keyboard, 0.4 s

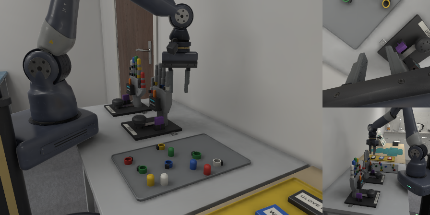R 58 173 751, -1 100 1, -100 -1 5, 38. Base. Camera 362, 0 30 95, 100 0 0

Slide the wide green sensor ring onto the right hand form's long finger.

> d23 f68 s61 e30 z3
